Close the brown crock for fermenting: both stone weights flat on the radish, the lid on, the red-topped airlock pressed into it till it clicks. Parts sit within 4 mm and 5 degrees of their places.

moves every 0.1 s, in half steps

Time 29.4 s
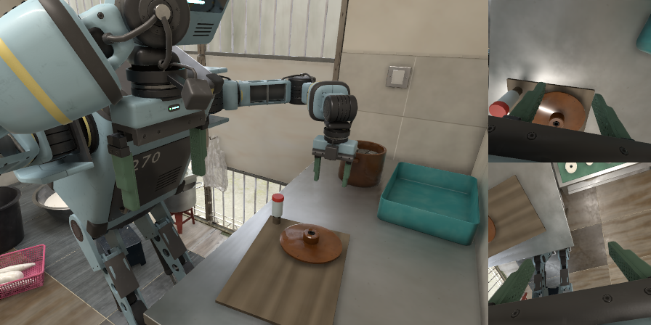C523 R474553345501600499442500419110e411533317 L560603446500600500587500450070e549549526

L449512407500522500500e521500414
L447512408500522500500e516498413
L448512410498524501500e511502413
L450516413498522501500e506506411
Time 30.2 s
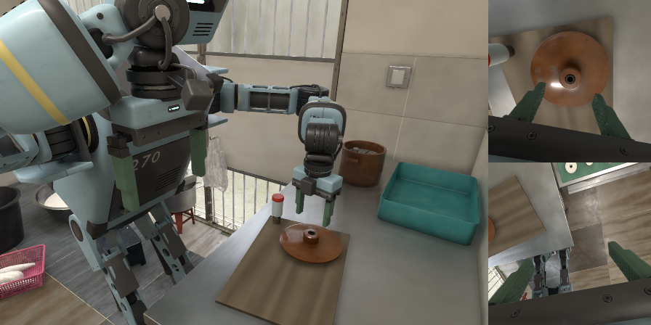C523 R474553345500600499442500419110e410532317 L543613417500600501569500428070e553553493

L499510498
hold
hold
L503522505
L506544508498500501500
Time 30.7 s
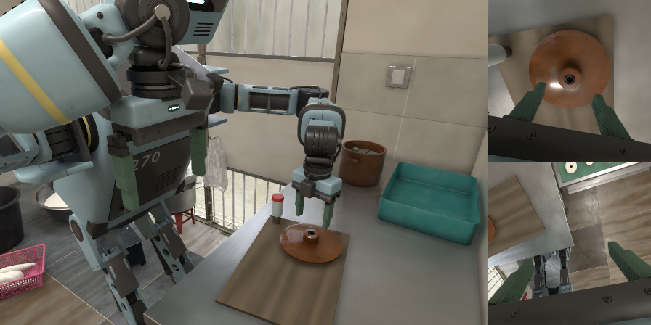C523 R474553345501600499442500419110e410532317 L543615417501600500569500428070e553555494

L506556508
L504552505
L501542502e499514498
L500532500500500500460
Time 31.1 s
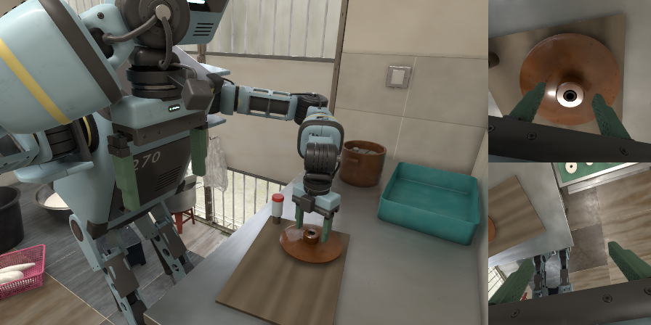C523 R474553345501600499442500419110e410533317 L544625418500600500569500428070e552560495

L499516498500500500460
L500508500500500500460
L500502500500500500460
L500502500500500500490
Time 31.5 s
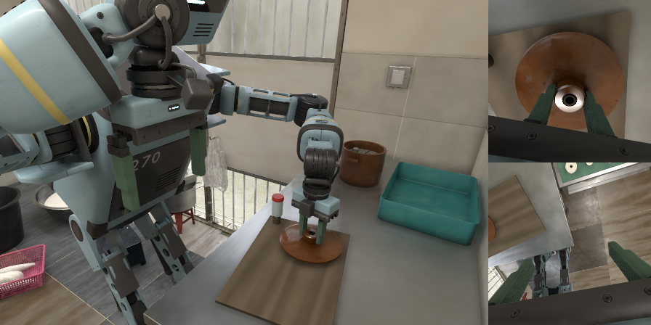C523 R474553345501600499442500419110e411533317 L544628418500600499569500428041e552561494

L500502500500500500490
L500502500500500500490
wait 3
L501482502500498500500
L503462505500496500500
L512440516500490500500
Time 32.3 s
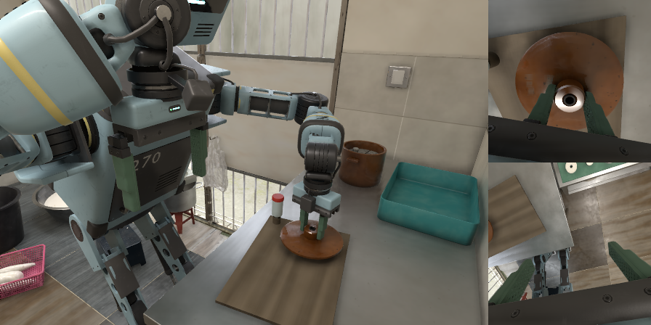C523 R474553345500600499442500419110e411533317 L544623419500600500571500429041e553559495

L522432532500482500500
L538440557500476500500e502468564
L550454576500474500500e498474579
L555464587500474500500e492480586
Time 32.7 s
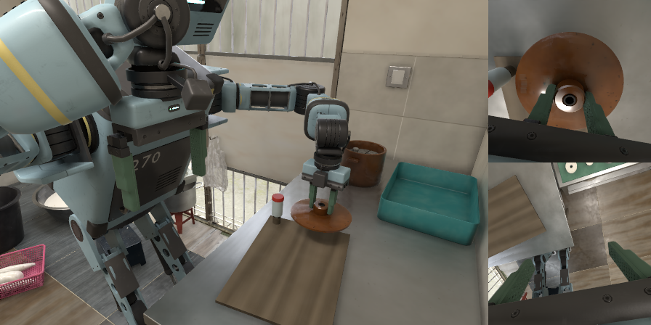C523 R474553345501600499442500419110e410533317 L553612432500600500582500443041e553553507

L556466589500474500500e488484581
L558464588500472500500e483484581
L555464587500472500500e481486571
L558464588502472499500e478486570
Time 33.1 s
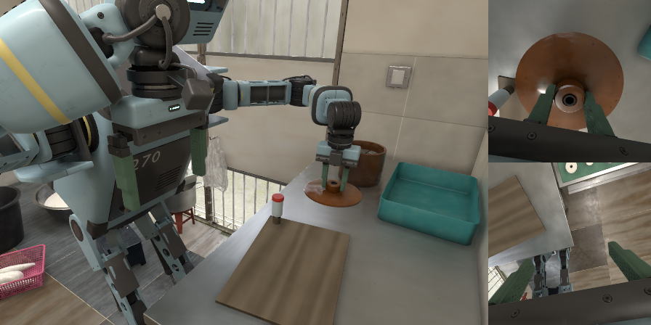C523 R474553345501600499442500419110e410532317 L564606448500600499591500459041e550550525

L555466587502474499500e477490564
L555466587500474500500e477494558
L557462586500472500500e476490551
L558462588500472500500e477488544
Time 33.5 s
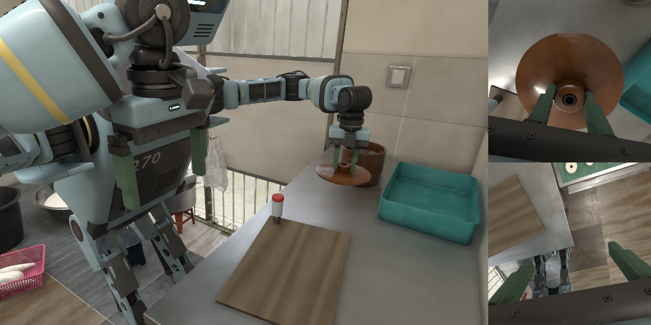C523 R474552345501600499442500419110e411533317 L578599469499600500598501480041e545549538

L556464589500474500500e476490543
L555468587500474500500e478494537
L555470587502472499500e481498529
L558472588502472499500e484496523
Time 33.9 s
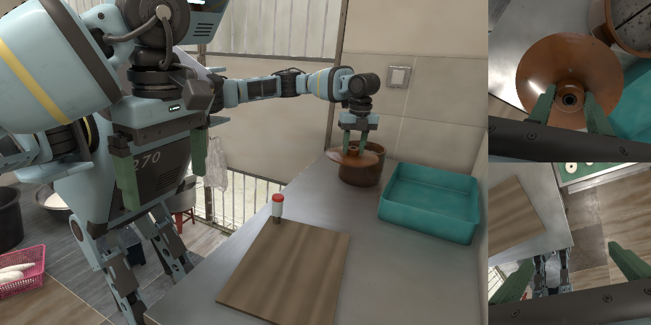C523 R474552345501600499442500419110e410533317 L590592488499600500600501501041e540547545

L558476588502474499500e488494517
L554484585500474500500e494498510
L548488577500476500500e496498506
L542492564501480497500
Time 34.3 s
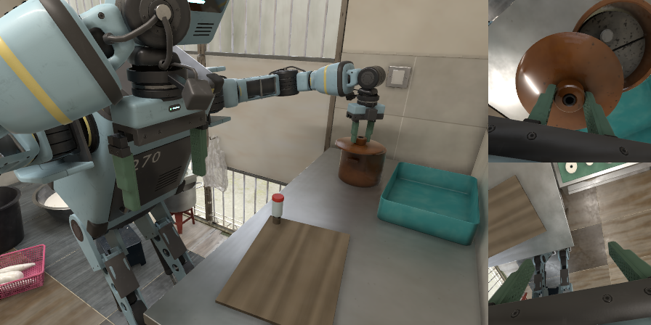C523 R474553345500600499442500419110e410532317 L602590506499600500598501519041e538547548

L532494549501486497500
L517496527500492500500
hold
hold
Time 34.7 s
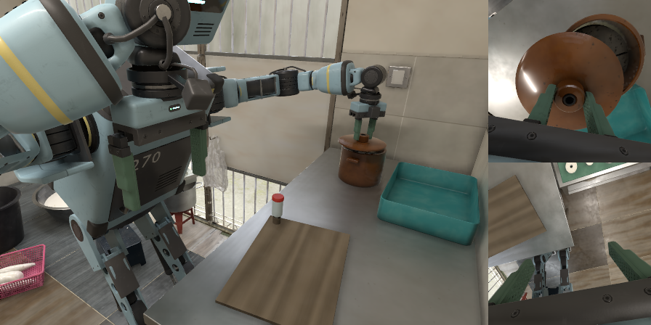C523 R474553345501600499442500419110e410533317 L605590511499600500597501524041e538547548

hold
hold
hold
L508496512
L517498525
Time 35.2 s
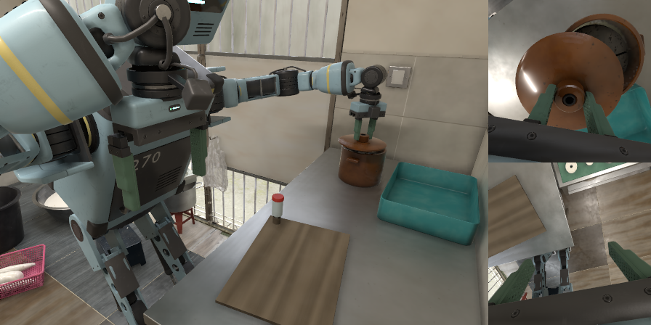C523 R474553345501600499442500419110e410533317 L606590512500600500597500524041e539547548

L522500536
L525500539
L524502537
L522504532501500497500
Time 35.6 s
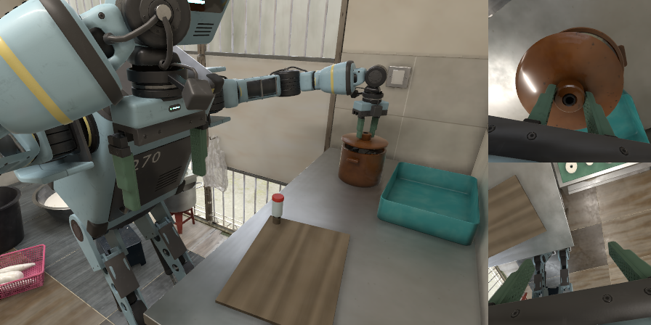C523 R474553345501600499442500419110e411533317 L611591520499600500597501524041e540547546

L513510523
L507516514
L503518505
L500518500
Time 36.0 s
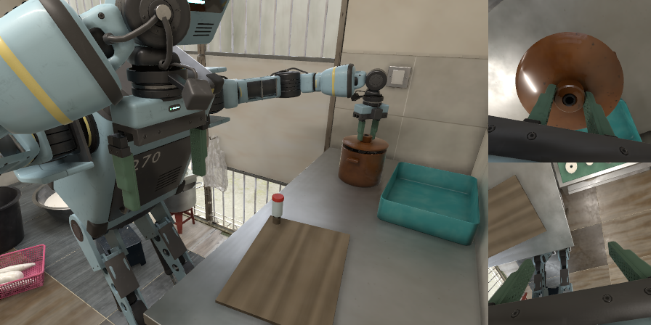C523 R474553345500600499442500419110e410533317 L614595523501600500597499524041e540548546

L497516499
L498514501
hold
hold
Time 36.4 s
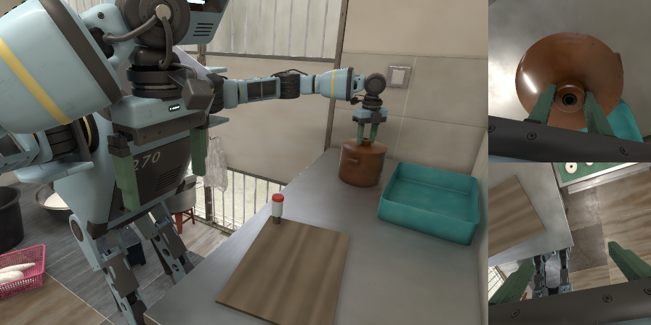C523 R474553345501600499442500419110e410533317 L614598523501600500597499524041e539549546

hold
L500502500500500500514
hold
hold
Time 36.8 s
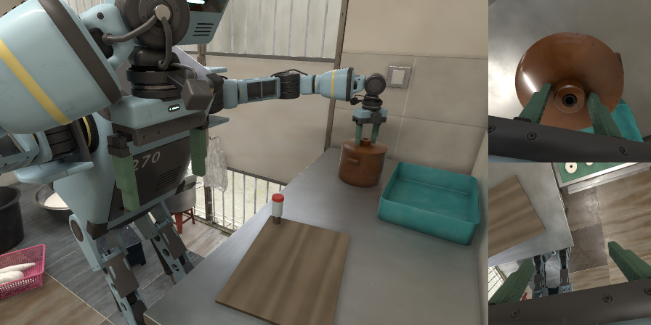C523 R474553345501600499442500419110e410533317 L613598523501600500597499524055e539549546

hold
L500488500500502500500
L499466498
L489448490500508500507
L470446474500518500500e492480515
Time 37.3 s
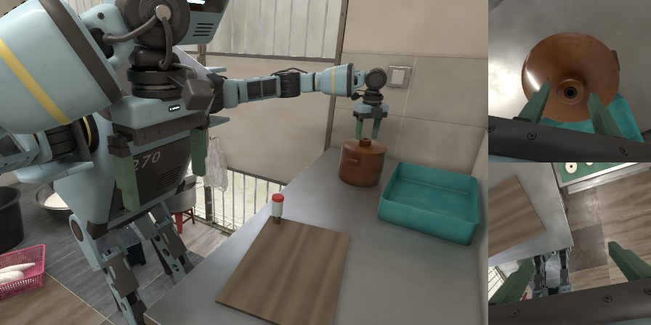C523 R474553345500600499442500419110e410533317 L613592522501600500598499521062e539548546

L451462457500526500500
L434488441500530500500
L423508433501530502500
L420514430499530503500
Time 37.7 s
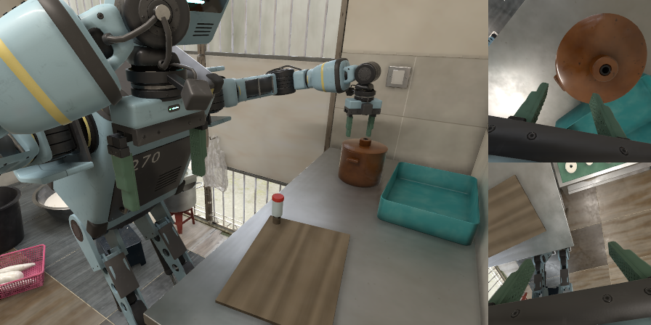C523 R474553345500600499442500419110e410533317 L599588511501600500600499501062e535547552

L420514430499530503500
L420512430498530501500
L422514431498530501500
L422514429499532503500
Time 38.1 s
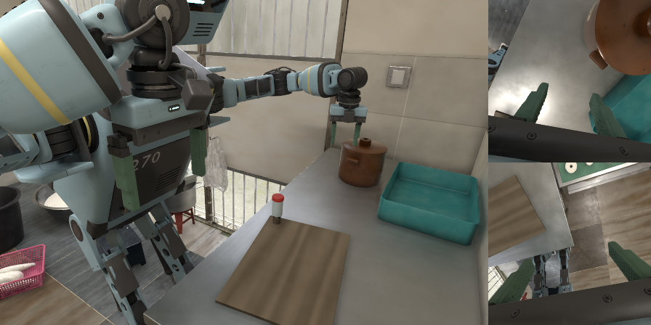C523 R474553345500600499442500419110e411533317 L584590498501600500598499481062e533548555

L421514427501532502500
L422512429500530500500e512496488
L421512432498530501500e514492482
L420512430498532501500
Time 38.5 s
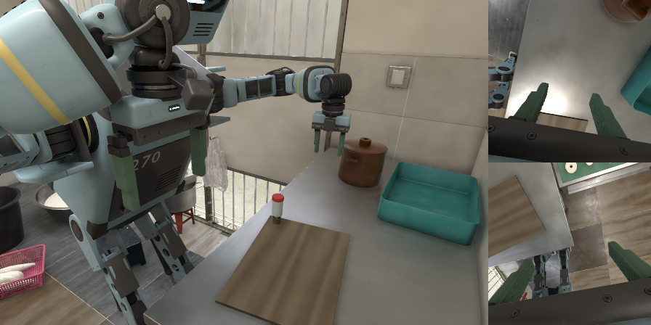C523 R474553345501600499442500419110e411532317 L565593481501600500590499456062e535548552

L422514429501532502500
L422514429501530502500
L422512429498530501500
L422512431498530501500e532494447
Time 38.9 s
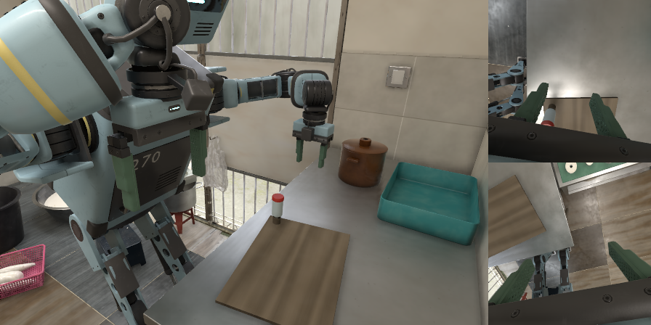C523 R474553345500600499442500419110e410532317 L550596468500600500579500439062e541548543

L422512431498530501500
L422512431500530500500
L423514433501530502500
L429516434501528502500
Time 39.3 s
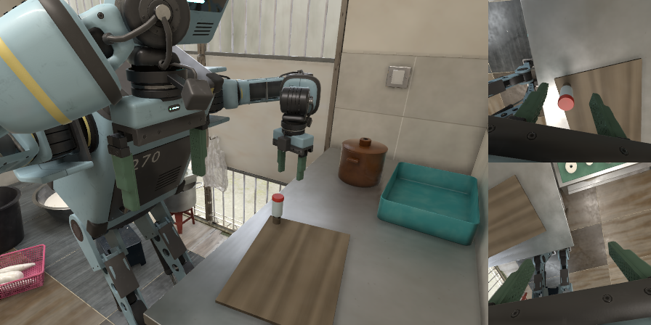C523 R474553345500600499442500419110e410532317 L531599452500600500561500421062e549547527

L443526450498526501500e519504429
L463540469498522501500
L484536485498514501500
L496520495
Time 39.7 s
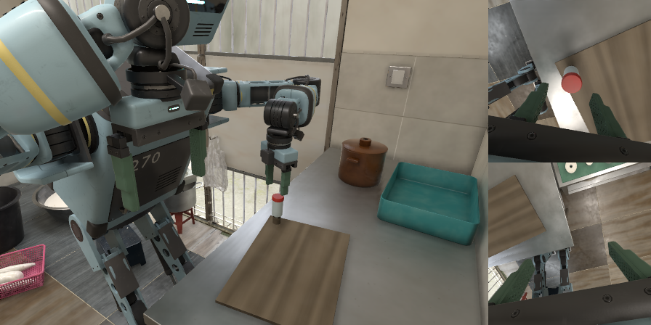C523 R474553345501600499442500419110e411533317 L522605444500600500549500413062e552549516

L500504500500502500500
L500500500
hold
L504512503
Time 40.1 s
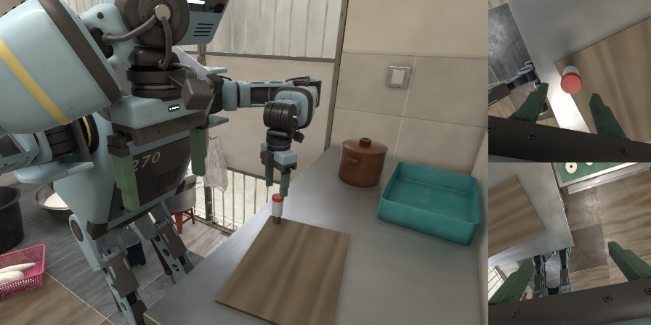C523 R474553345501600499442500419110e411533317 L522606444500600500547500412062e552550515

L511534504
L512550506
L506556504
L503550501
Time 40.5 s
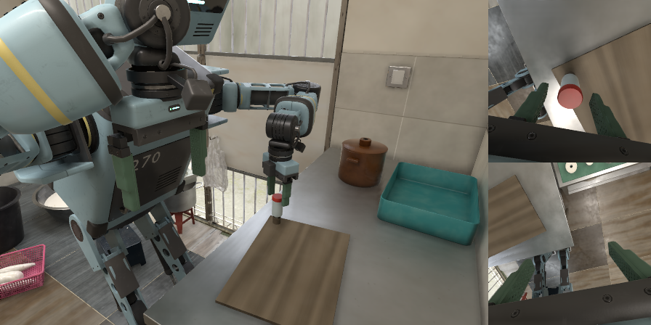C523 R474553345501600499442500419110e411533317 L524614445500600500547500412062e552555517

L501540497
L500526500500500500460
L500514500500500500460
L500504500500500500460
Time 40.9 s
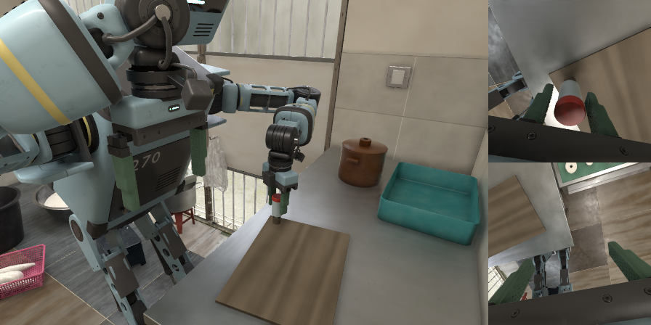C523 R474553345501600499442500419110e411533317 L524622445500600500547500412041e551558517

L500500500500500500460
hold
hold
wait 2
L500480500e501482497
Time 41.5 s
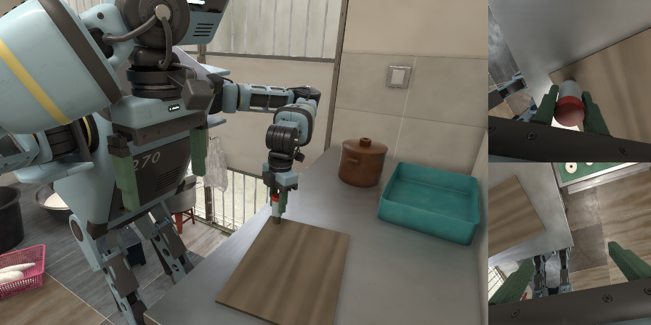C523 R474553345501600499442500419110e411533317 L524622445500600500547500412033e551558517

L500458500
L504438505
L516430515
L539436535
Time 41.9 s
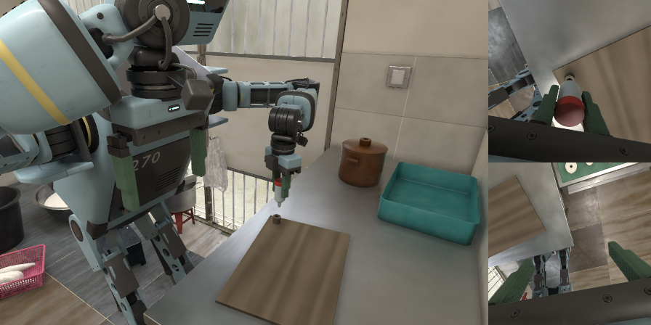C523 R474553345501600499442500419110e411533317 L526608447500600500547500412033e551552519

L560450556
L574460567
L578466571
L578468571e464488573
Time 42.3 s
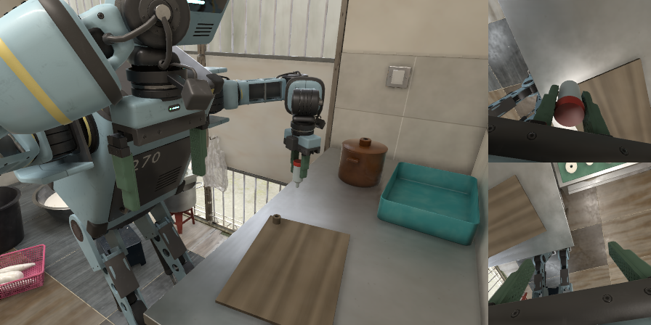C523 R474553345501600499442500419110e411533317 L542600461499600500547500412033e545549536

L576468570e464486564
L576468570
L578470569
L578468569
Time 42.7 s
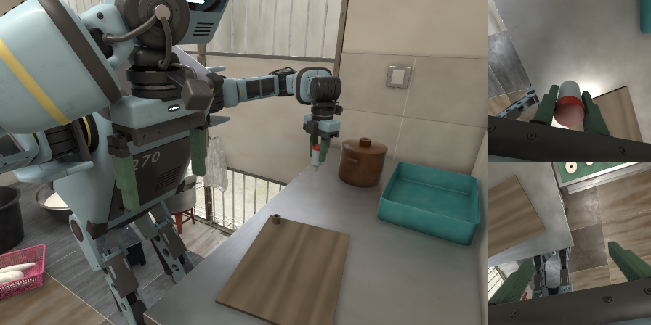C523 R474553345501600499442500419110e410532317 L559593476500600499547500412033e538547549

L578468569
L578468571
L578468569
L578468569
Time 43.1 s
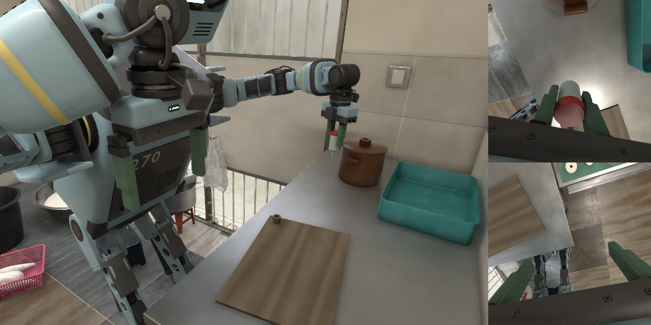C523 R474553345501600499442500419110e410532317 L574587489500600499547500412033e534547554

L578468569
L578470569
L578472569
L580476570e511486486
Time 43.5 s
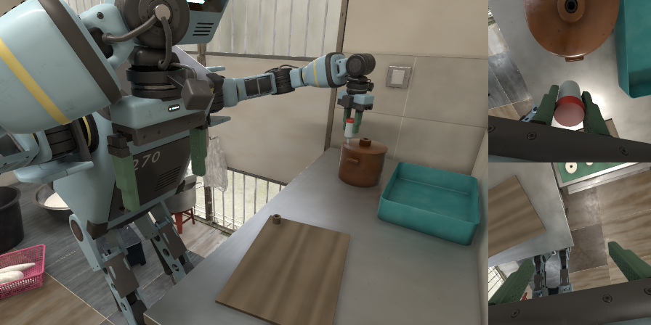C523 R474553345501600499442500419110e410532317 L593580506499600499547500412033e535546553

L579480568
L576486566
L570494562
L560496551
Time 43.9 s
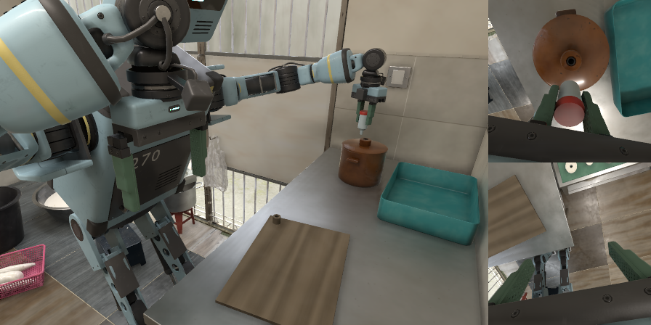C523 R474553345501600499442500419110e410532317 L608577520499600499547500412033e538544548

L548498539
L527500520
hold
L502500499
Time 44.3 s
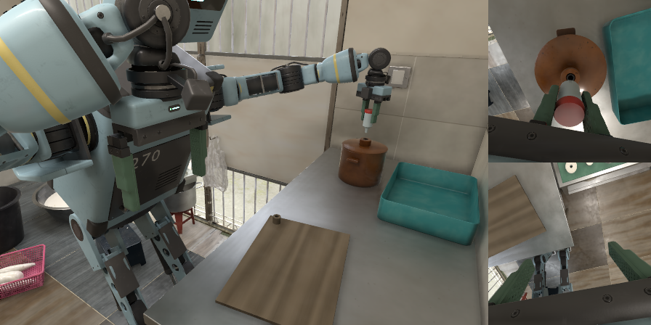C523 R474553345501600499442500419110e410532317 L613577524500600500547500412033e541543543

hold
hold
L504510498
L505518497
L504520498
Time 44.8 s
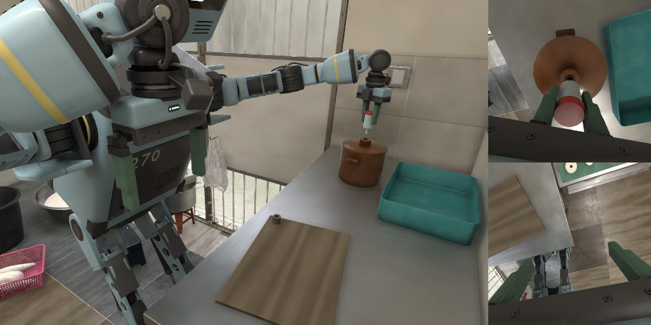C523 R474553345501600499442500419110e410532317 L614579523500600500547500412033e541543543

L502518499
L500518500
L500520500
L500520500
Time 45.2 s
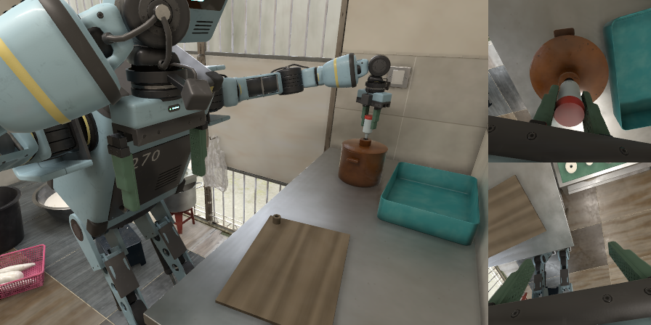C523 R474553345501600499442500419110e410532317 L614583523500600500547500412033e541545544

L500518500
L500512500
hold
hold
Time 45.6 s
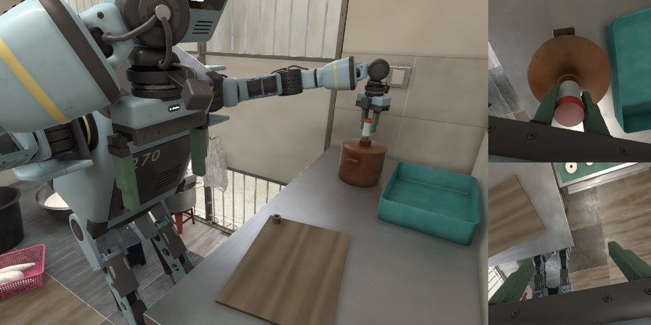C523 R474553345501600499442500419110e410532317 L614586523500600500547500412033e541546544

hold
L500506500
L500512500
L500518500
L500518500
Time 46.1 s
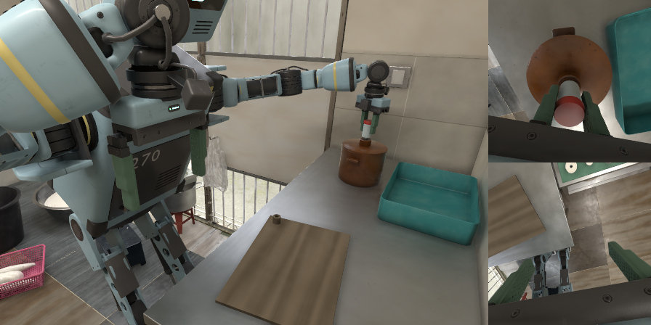C523 R474553345501600499442500419110e410532317 L614587523501600500547500412033e541546545

L500524500e498500505
L501530502
L501532502
L501534502
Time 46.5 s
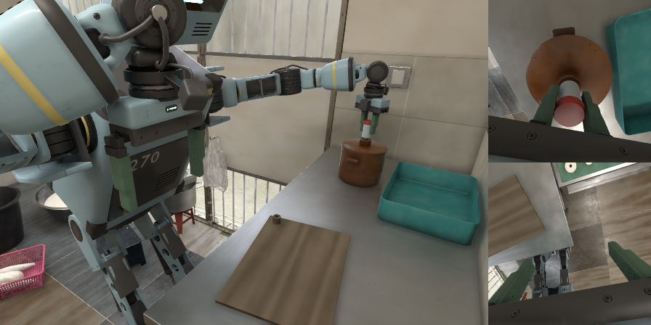C523 R473553345501600499442500419110e410532317 L614587523501600500547499412033e540546545

L501536502
L501534502
L501522502
L501510502
L501500502
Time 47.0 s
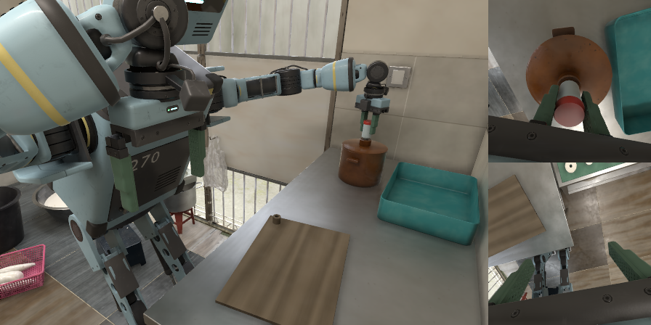C523 R473553345501600500442500419110e410533317 L614587523501600500547499412033e540546545

L500492500
L500490500
hold
hold
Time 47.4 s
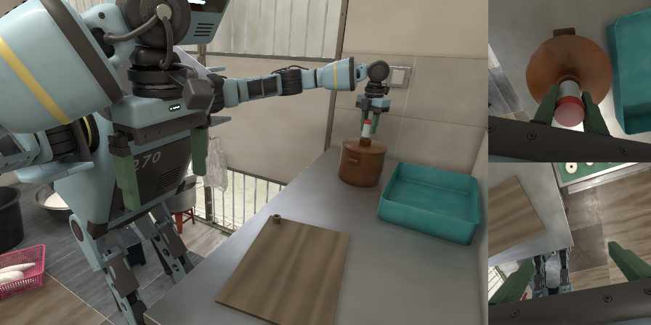C523 R474552345501600499442500419110e410532317 L614587524500600500547500412033e541545545

L499494498500500500500
hold
hold
L497500499
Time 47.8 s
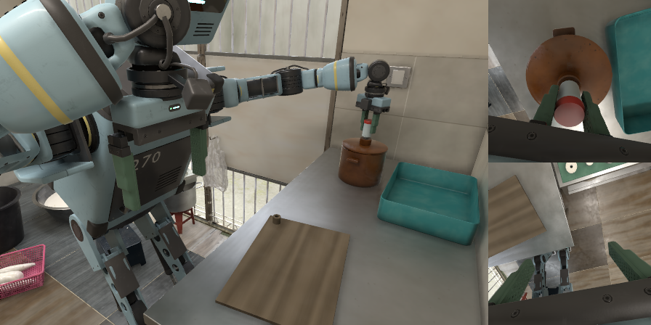C523 R474552345501600499442500419110e410532317 L614587523500600500547500412033e541545544

L497504499500500500529
L497504499
hold
hold
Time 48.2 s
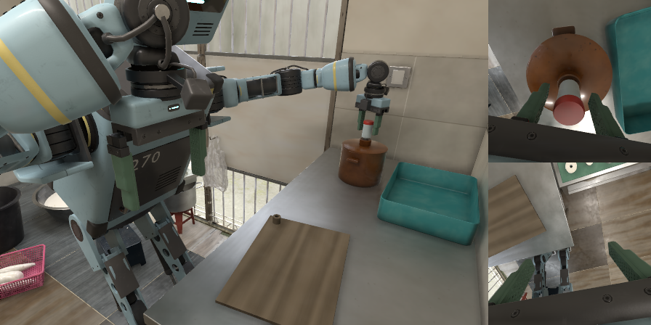C523 R474553345501600499442500419110e410532317 L614587523500600500547500412062e540546545

L501498502
L501478502
L500452500
L497430499
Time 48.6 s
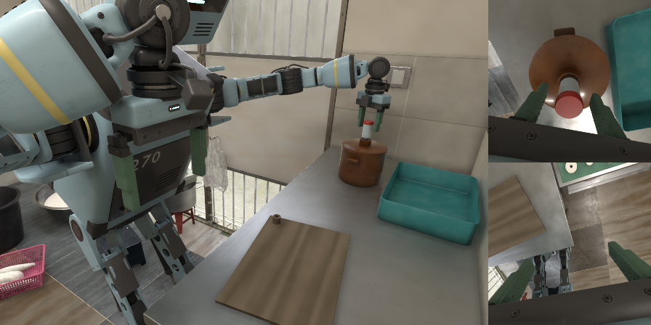C523 R474553345501600499442500419110e410532317 L614582523500600500547500412062e541544544

L492418497
L468428493
L442446490
L432472493
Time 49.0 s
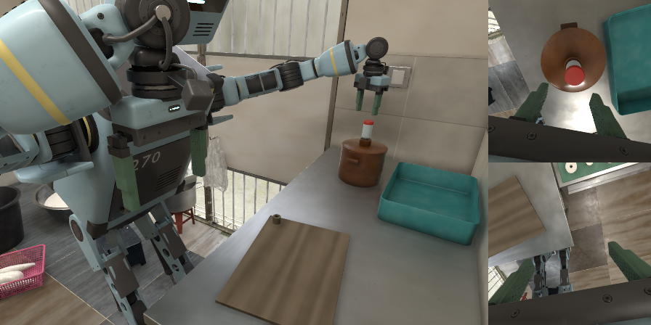C523 R474553345500600499442500419110e410532317 L607567522500600500547500412062e539541546

L438490492
L463502493
hold
hold
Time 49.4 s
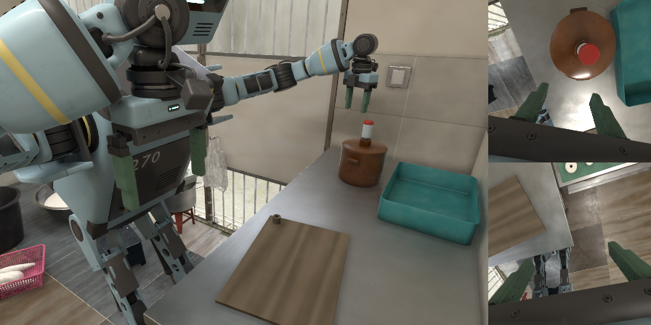C523 R474553345501600499442500419110e410532317 L599566521500600500547500412062e535543552

L500500500
hold
hold
hold
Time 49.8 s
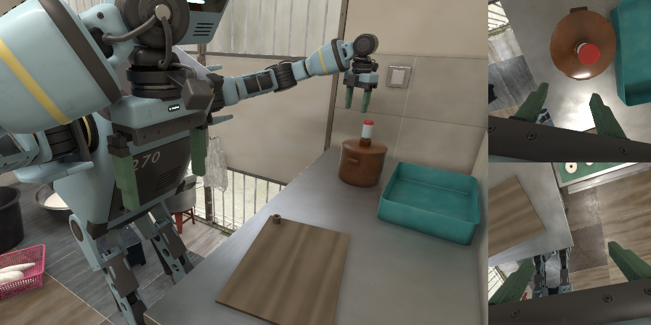C523 R474553345501600499442500419110e410532317 L599566521500600500547500412062e535543552

hold
hold
hold
hold
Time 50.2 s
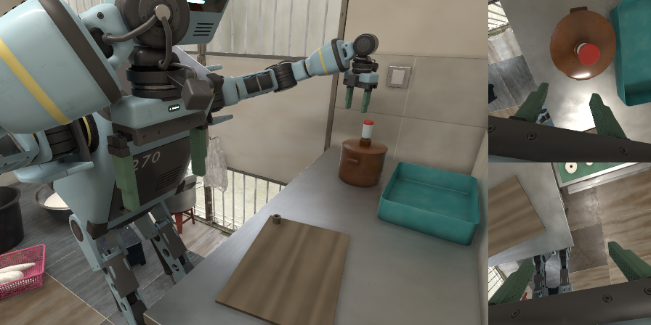C523 R474553345501600499442500419110e410532317 L599566521500600500547500412062e535543552

hold
